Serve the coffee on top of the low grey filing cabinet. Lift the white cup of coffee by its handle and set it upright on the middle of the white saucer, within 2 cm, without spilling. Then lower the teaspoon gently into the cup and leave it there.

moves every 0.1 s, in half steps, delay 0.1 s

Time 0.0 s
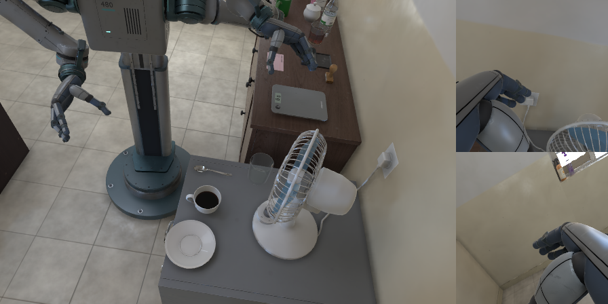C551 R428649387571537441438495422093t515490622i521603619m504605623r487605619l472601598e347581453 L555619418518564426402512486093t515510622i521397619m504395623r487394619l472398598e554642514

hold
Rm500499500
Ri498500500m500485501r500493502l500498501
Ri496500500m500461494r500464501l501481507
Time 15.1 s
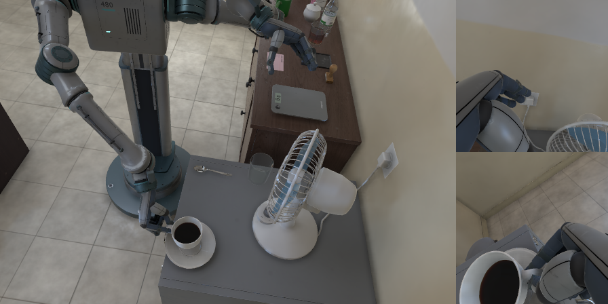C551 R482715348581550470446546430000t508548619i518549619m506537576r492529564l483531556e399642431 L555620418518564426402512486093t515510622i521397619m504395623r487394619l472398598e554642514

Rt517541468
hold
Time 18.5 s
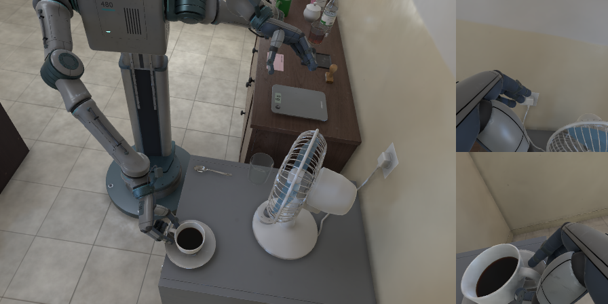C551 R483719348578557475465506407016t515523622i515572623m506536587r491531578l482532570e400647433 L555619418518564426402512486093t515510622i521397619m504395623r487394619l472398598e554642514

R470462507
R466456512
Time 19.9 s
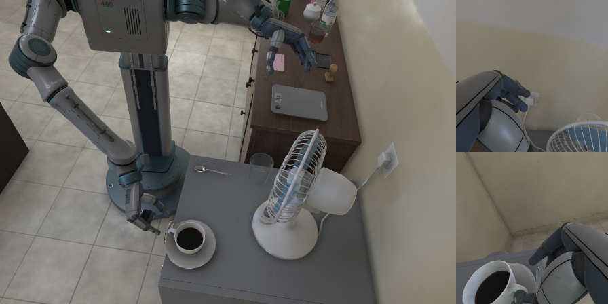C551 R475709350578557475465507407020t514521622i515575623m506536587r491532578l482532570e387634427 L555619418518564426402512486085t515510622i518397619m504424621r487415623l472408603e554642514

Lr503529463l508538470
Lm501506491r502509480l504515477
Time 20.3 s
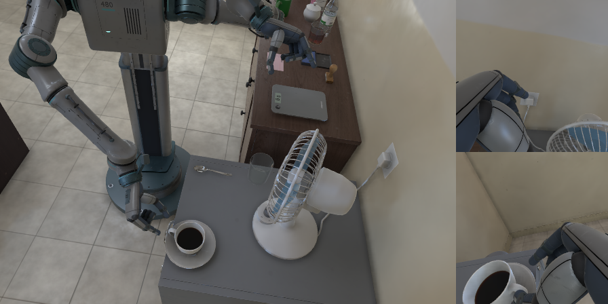C551 R475709350578557475465507407020t514521622i515575623m506536587r491532578l482532570e387634427 L555619418518564426402512486066t515510622i516397619m506461593r491468581l480466577e554642514

R488492503 L492496493502506499500t500488500i500511503r500500498
R478484506 L483494483505512496500t500488500i500511503
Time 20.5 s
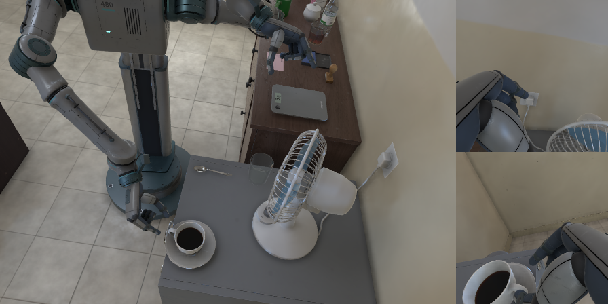C551 R474709350578557475465507407020t514521622i515575623m506536587r491532578l482532570e387634427 L555619418518564426402512486063t515509622i516398619m506463589r492469579l481467574e554641514

R469478510 L471490472509518491500t500491498i499510499l501500499
R463472515 L462488462511524490500t500490491i500511489
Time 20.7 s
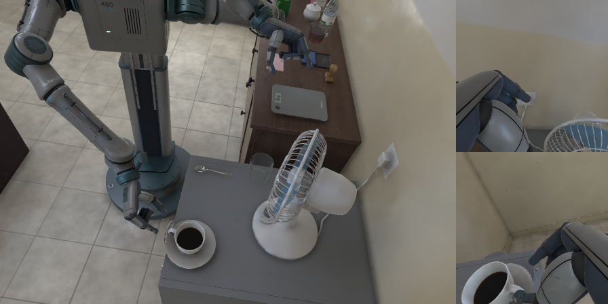C551 R472707351578557475465507407020t514521622i515575623m506536587r491532578l482532570e385632427 L553619416516565426401513491050t515500622i516406621m506464587r491469578l481468571e554641513

R458466520e444472498 L457488456513528490500t500489487i501513484
R459464526e442468503 L456494454515530489500t501489487i502510486
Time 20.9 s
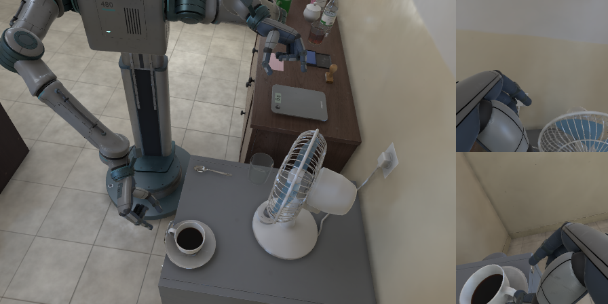C551 R468704353578557474465506407020t514521622i515575623m506536587r491532578l482532570e380629427 L549618412512568428401517500041t515494620i515413620m506464587r492469578l481468571e555638510

R457458536e443454507 L457502452515532489500t501488490i501510492
R457454545 L461508454515532489500t501489494i501510498
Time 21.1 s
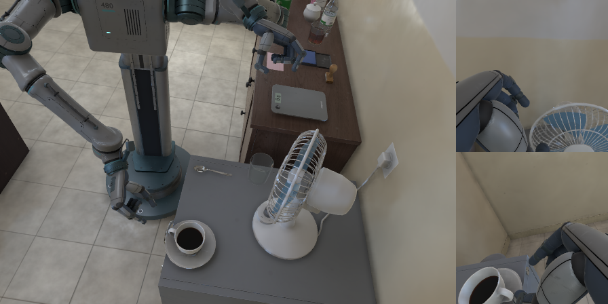C551 R464700355578557474465507407020t514521622i515575623m506536587r491532578l482532570e374625427 L544617408507572431403521512029t516487610i516421608m506464587r492469578l481468571e556635507

R459454554 L465522459515532489500t501489496i500507499
R461448558 L469532457515532489500t501494498i501506499
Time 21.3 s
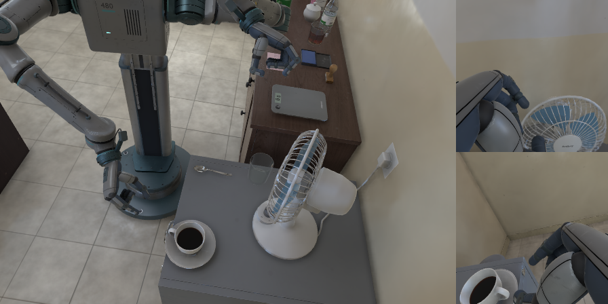C551 R459695360578557474465507407020t514521622i515575623m506536587r491532578l482532570e368620428 L540618403502575434406524524019t516479606i517426606m506464587r492469578l481468571e557633504

R464456555 L473544462515530489500i501505499
R469462548 L475554465515532489500t500499500
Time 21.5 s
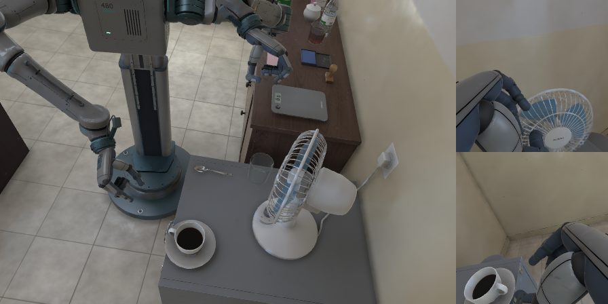C551 R455689367578557474464507407020t514521622i515575623m506536587r491532578l482532570e361614430 L536622398498579439411526537012t517474604i517430605m506464587r492469578l481468571e557631503

R477472535 L479568470513532490500t500499500i500502500
R486482522 L483578477513530490500
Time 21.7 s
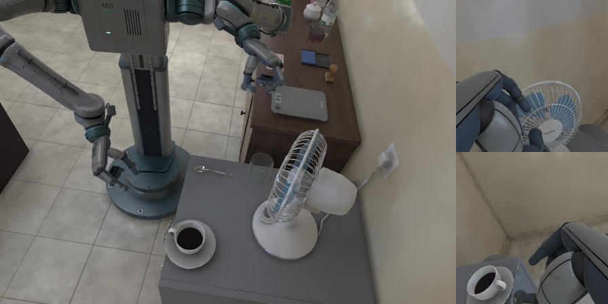C551 R451685372578557474464507407020t514521622i515575623m506536587r491532578l482532570e357610433 L533628395494583444417527549010t517473604i518433605m506464587r492469578l481468571e557631502

L484588485515532489500t501496498i501506497m500500498r500501498l501500499
L484594490515532489500t500499500i500501500m500499500r499500500l501500500
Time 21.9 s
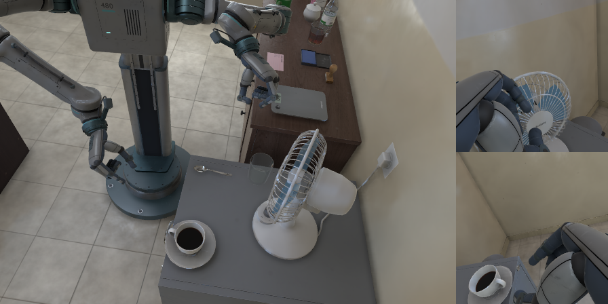C551 R450683375578557474465507407020t514521622i515575623m506536587r491532578l482532570e355607434 L531636392492586449424528559009t517473604i518433605m506464587r492469578l482468571e557633504

R500500500 L485598496515530489500t501495499i501506498m500501498r500501498l501500498
R500500500 L485600505515530489500t500500501i499497502m500500501r500500501l500499501
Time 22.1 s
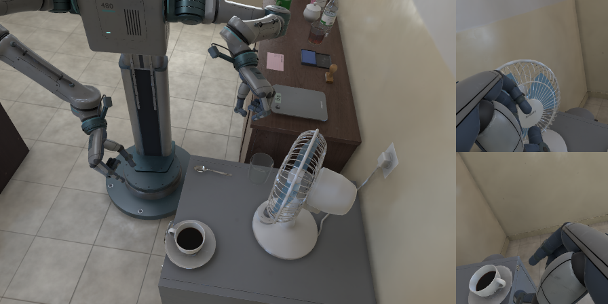C551 R449683375578557475465507407020t514521622i515575623m506536587r491532578l482532570e354607434 L529646391490589455434527570005t518471603i518437603m506464585r491469577l482468570e556635506

L484598512513530490500
L483600517514528491500
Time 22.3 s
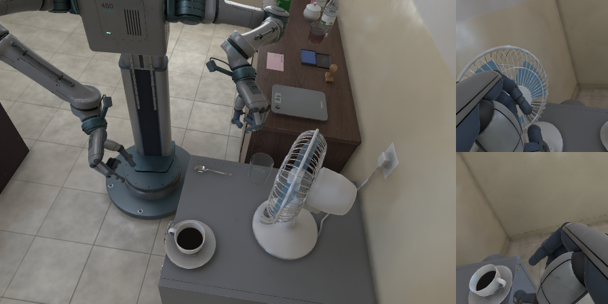C551 R449683375578557475465507407020t514521622i515575623m506536587r491532578l482532570e354607434 L527658392489592462444526578003t518469603i518437604m506464585r491469577l482468569e556638508

L482600524515528491500
L481598529515530489500t500501500l501500500
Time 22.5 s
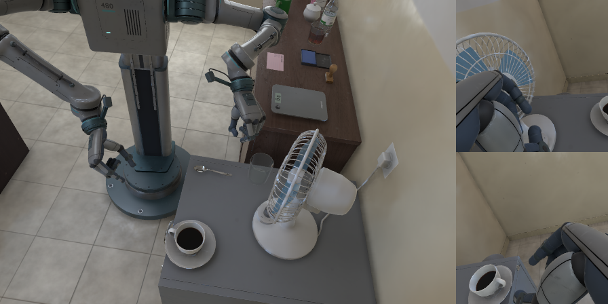C551 R449683375578557475465507407020t514521622i515575623m506536587r491532578l482532570e354607434 L525668394488594468453523585006t518470604i518434605m506464586r491469578l481467571e555639511

L479594534515532489500
L478590537515532489500
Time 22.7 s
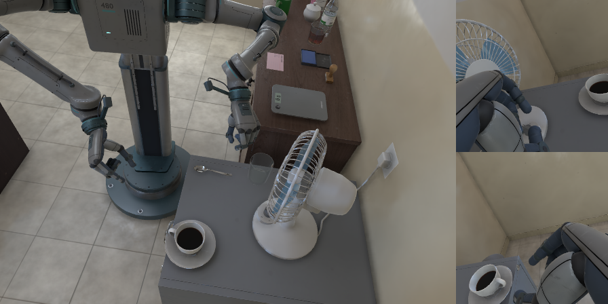C551 R449683375578557475465507407020t514521622i515575623m506536587r491532578l482532570e354607434 L523679398489596474464520591007t518470604i518434605m506464586r491469579l481467571e555641513

L480590538515530489500
L482588537515530489500
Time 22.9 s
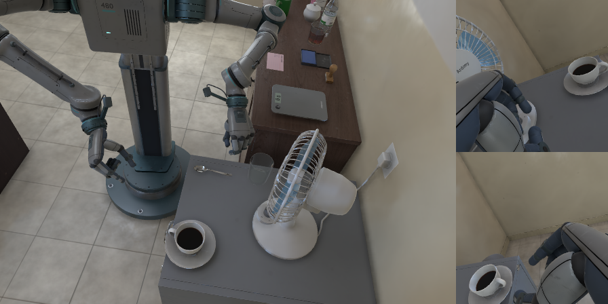C551 R449683375578557475465507407020t514521622i515575623m506536587r491532578l482532570e354607434 L520689402490598481476517596007t518471604i518434605m506464586r491469579l482468570e554641515

L488588530515530489500
L492588521515530489500
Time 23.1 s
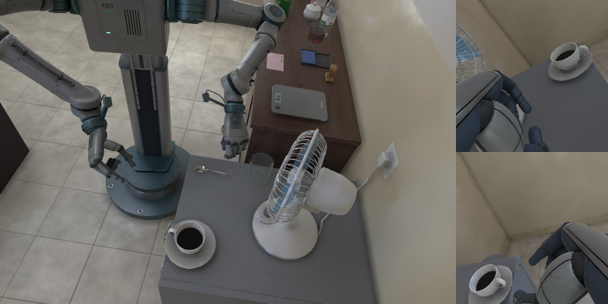C551 R449683375578557475465507407020t514521622i515575623m506536587r491532578l482532570e354607434 L519699406493599487488512599007t518471604i518434605m506464586r491469579l482468570e554640516

L498580514514528491500
L502566508512522492500
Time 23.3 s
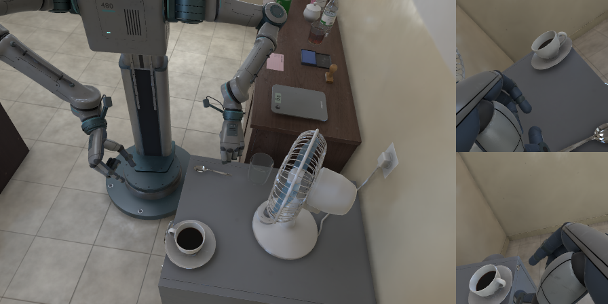C551 R449683375578557475465507407020t514521622i515575623m506536587r491532578l482532570e354607434 L518709409496600493500507600007t518471604i518434605m506464586r491469579l482468570e555638513

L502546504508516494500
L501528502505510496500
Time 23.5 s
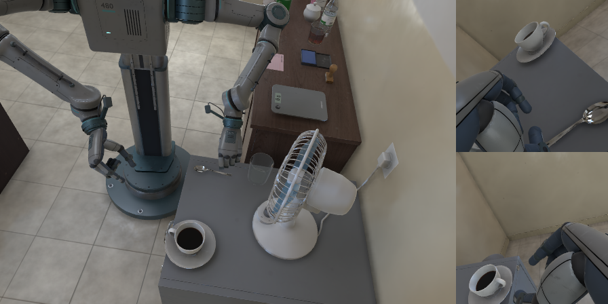C551 R450683375578557475465507407020t514521622i515575623m506536587r491532578l482532570e354607434 L518716411498600498509502600007t518471604i518434605m506464586r491469579l482468570e556636509

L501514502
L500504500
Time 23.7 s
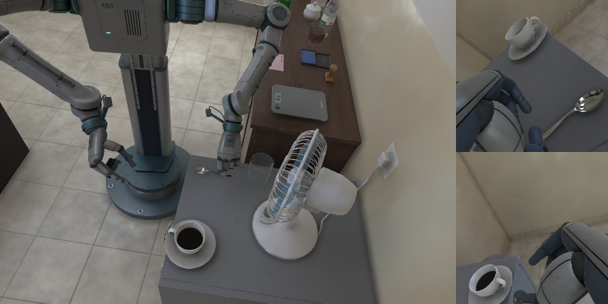C551 R449683375578557475465507407020t514521622i515575623m506536587r491532578l482532570e354607434 L518719411500600500513500599007t518471604i518434605m506464586r491469579l482468570e556635506

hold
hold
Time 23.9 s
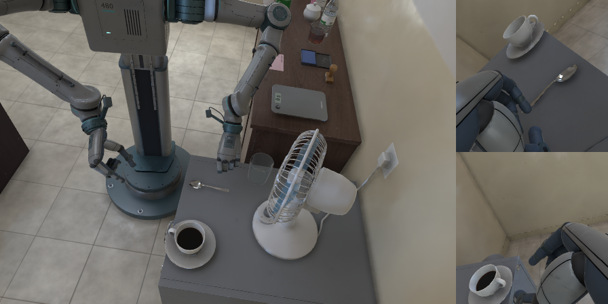C551 R449683375578557475465507407020t514521622i515575623m506536587r491532578l482532570e354607434 L518720411500600500514500599007t518471604i518434605m506464586r491469579l482468570e556635506

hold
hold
